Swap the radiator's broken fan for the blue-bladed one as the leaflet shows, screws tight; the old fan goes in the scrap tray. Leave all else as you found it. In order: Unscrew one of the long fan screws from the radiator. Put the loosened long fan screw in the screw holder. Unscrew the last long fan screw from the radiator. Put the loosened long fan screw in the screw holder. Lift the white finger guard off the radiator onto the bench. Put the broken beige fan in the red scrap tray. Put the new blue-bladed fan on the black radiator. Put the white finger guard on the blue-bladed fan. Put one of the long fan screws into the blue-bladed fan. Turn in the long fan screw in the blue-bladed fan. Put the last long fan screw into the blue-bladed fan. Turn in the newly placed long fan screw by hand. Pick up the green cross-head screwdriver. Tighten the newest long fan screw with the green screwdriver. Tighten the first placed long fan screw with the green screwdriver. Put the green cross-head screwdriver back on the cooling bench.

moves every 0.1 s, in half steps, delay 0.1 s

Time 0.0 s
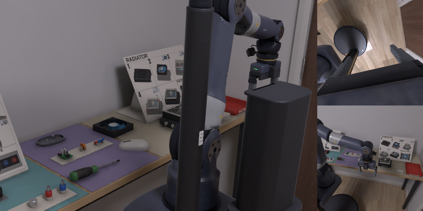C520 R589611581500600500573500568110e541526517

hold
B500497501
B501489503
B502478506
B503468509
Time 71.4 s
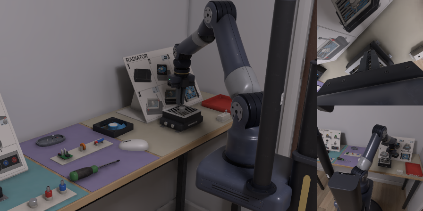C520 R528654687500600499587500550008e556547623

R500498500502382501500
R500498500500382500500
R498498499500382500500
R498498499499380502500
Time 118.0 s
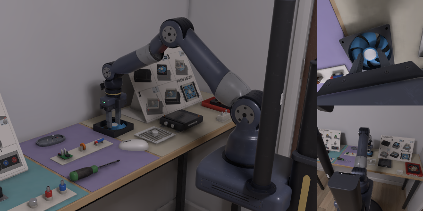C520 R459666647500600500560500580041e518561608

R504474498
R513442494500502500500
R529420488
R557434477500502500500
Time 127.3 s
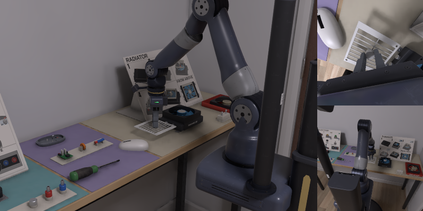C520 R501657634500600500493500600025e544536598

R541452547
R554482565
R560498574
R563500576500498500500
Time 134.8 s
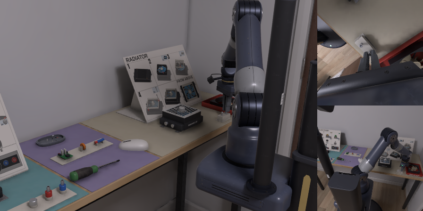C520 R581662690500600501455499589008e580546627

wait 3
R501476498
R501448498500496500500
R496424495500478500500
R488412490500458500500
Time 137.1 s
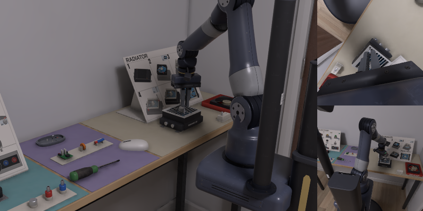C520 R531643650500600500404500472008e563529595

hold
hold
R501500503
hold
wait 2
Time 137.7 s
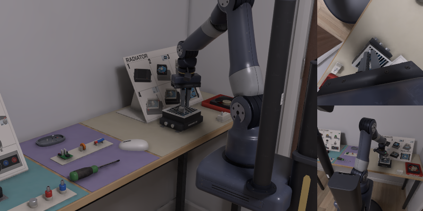C520 R531643650500600500404500472008e563530595

hold
R501504498
R501506498
R500508500
R500508500
R501510498
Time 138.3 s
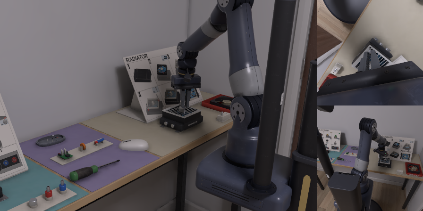C520 R531644650500600500404500472008e563530596

R501510498
R501510498
R500510500
R500500500
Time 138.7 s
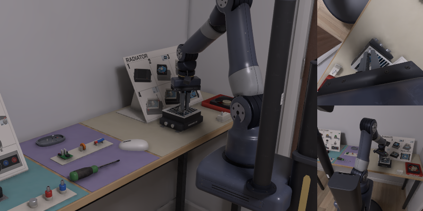C520 R531646650500600500404500472008e562530597

hold
hold
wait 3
R503498499
R503494499
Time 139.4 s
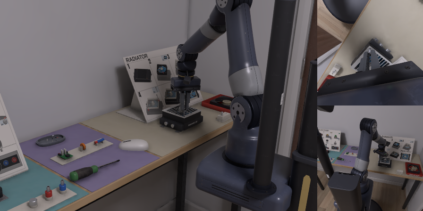C520 R531646650500600500404500472008e562530597

R501494498
R501500498
R500506500
R500508500
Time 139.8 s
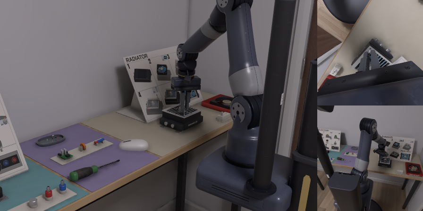C520 R531646650500600500404500472008e562530596

R500508500
R501500498
hold
hold
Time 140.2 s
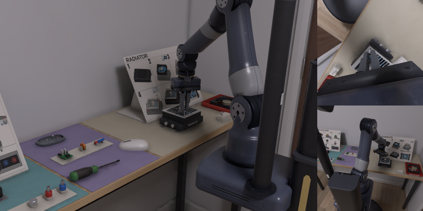C520 R531646650500600500404500472008e562530597

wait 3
R500484500
R500474500
R502480501
hold
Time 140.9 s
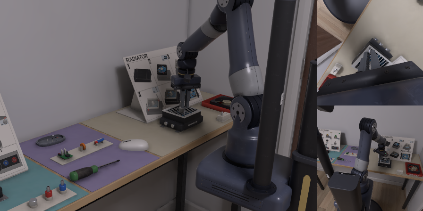C520 R531644650500600500404500472008e563530595

hold
hold
R500502500
R500504500
R500506500
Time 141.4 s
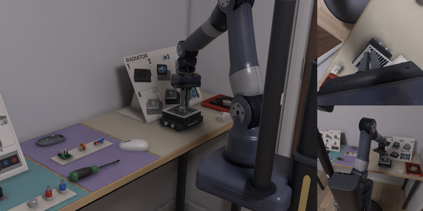C520 R531643650500600500404500472008e563530595

R500508500
R500510500
R501510498
R501510498
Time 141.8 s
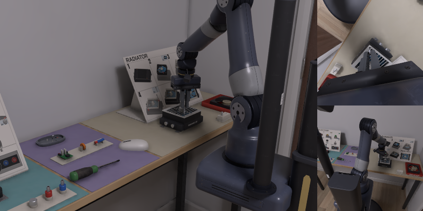C520 R531645650500600500404500472008e563530596

R500510500
R500510500
R501510498
R503510499
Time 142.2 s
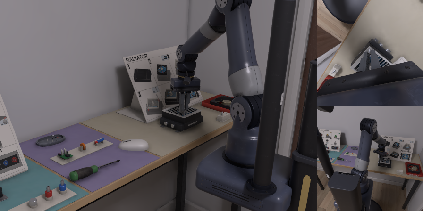C520 R531647650500600500404500472008e562531597

R503510499
R503510499
R501510498
R500510500
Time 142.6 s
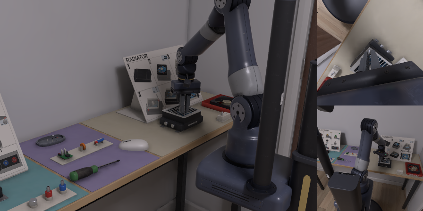C520 R531650650500600500404500472008e561531599

R500510500
R502508501
R503508499
R503510499
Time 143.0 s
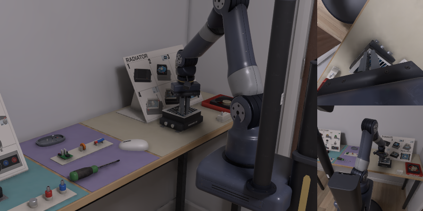C520 R531652650500600500404500472008e560532600

R501508498
R500508500
R500508500
hold
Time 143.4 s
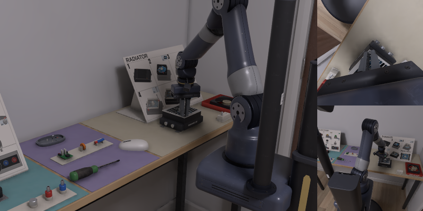C520 R531654650500600500404500472008e560533601

R500500500500500500500
hold
hold
hold
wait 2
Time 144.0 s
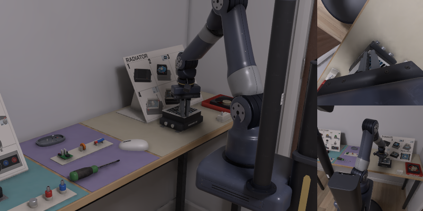C520 R531654650501600500404500472008e559533602

R500500500502550501500
R500500500502598501500
R500500500500616500500
R499500502500618500500
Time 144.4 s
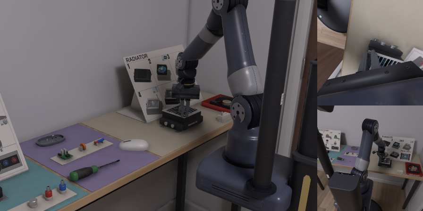C520 R531654650500600500402500518008e560533602

R500500500500620500500
R500498500500618500500
R500498500500620500500
R500498500500620500500
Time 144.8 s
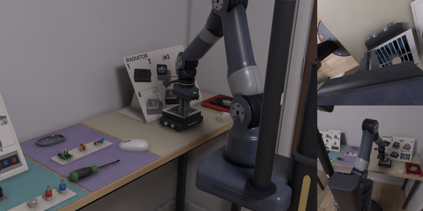C520 R531654650500600500452500588008e560533602

R500498500500620500500
R500498500500618500500
R500498500500618500500
R500498500500620500500
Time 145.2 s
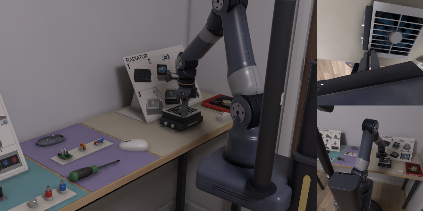C520 R531654650500600500538500592008e560533602

R500498500500620500500
R500498500500618500500
R500498500500618500500
R500498500500620500500
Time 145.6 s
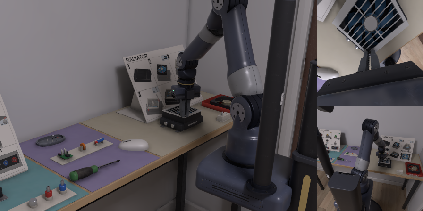C520 R531654650500600500596500528008e560533602

R498498499500618500500
R498498499500620500500
R498498499500620500500
R498498499500620500500
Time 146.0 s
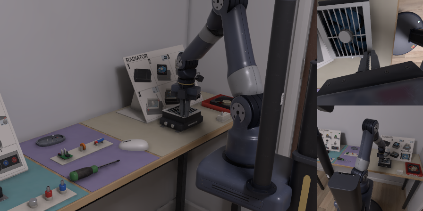C520 R531654650500600500582500443008e560533602

R498498499500618500500
R498498499500620500500
R498498499500620500500
R498498499500620500500
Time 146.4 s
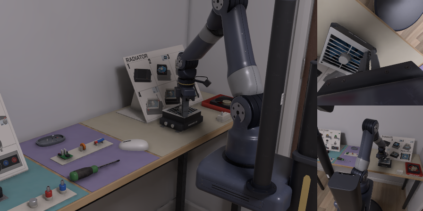C520 R531654650500600500507500400008e560533602

R498498499500618500500
R497496501502612501510
R497496501502570501508
R500498500500526500500
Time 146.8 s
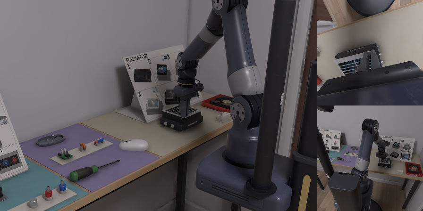C520 R531654650500600500432500427013e560533602

R501500498
R501500498500490500500
R500498500500450500500
R502500501500406500500
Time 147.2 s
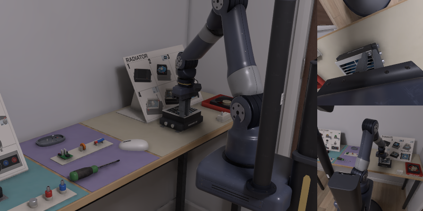C520 R531654650500600500434500425016e560533601

R502500501500384500500
R501500498500380500500
R501498498499382502500
R501498498499380502500
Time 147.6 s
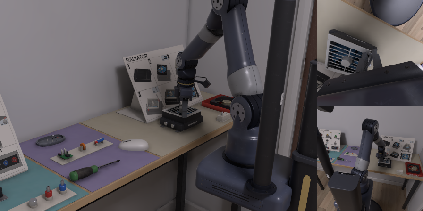C520 R531654650500600500512500401016e559533602

R502500501500382500500
R500500500500380500500
R500500500500382500500
R501498498499382502500
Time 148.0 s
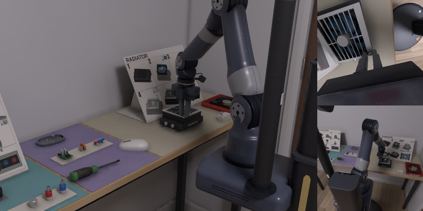C520 R531654650500600500585500447016e560533602

R501498498499380502500
R502500501500380500500
R502500501500382500500
R501500498500380500500
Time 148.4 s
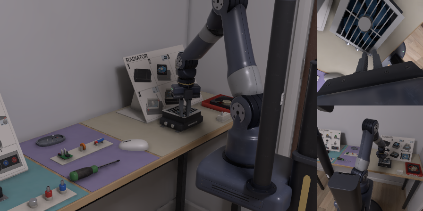C520 R531654650500600500594500533016e560533602

R501498498500382500500
R500498500500382500500
R500500500500380500500
R500500500499380502500
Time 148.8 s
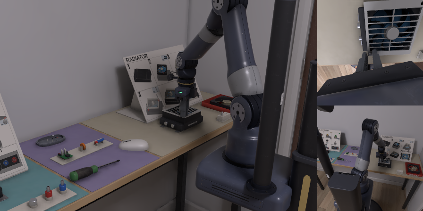C520 R531654650500600500534500594016e560533601

R501500498499380502500
R503498499500382500500
R502498501500382500500
R500500500500382500500
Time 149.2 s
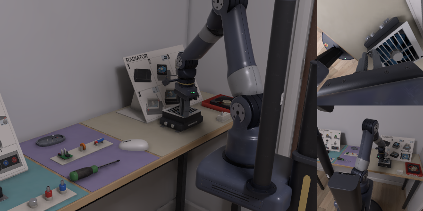C520 R531654650500600500448500585016e560533602

R500500500502380501500
R501500498502380501500
R501498498500382500500
R501498498500388500500
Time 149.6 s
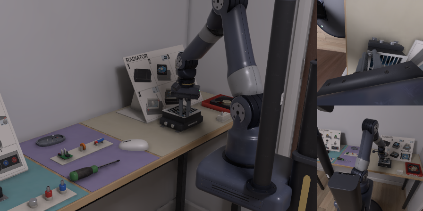C520 R531654650500600501401500513016e560533601

R502500501500432500500
R502500501500474500500
hold
hold
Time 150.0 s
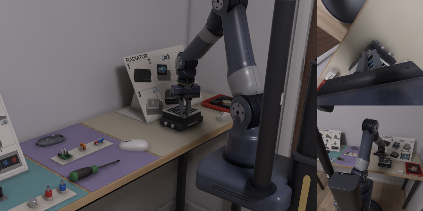C520 R531654650500600500404500471016e560533601

R501500498500502500484
hold
hold
hold
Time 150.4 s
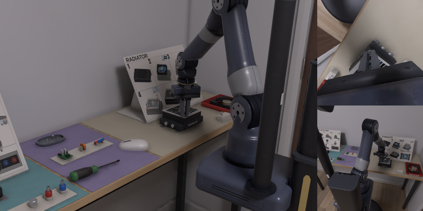C520 R531654650500600500404500472008e560533601

R500498500499508502500
R500498500499548502500
R500498500500594500500
R498498499500614500500
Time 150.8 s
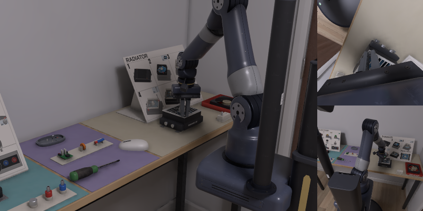C520 R531654650500600500400500496008e560533602

R498498499500620500500
R498498499500618500500
R498498499500620500500
R498498499500618500500
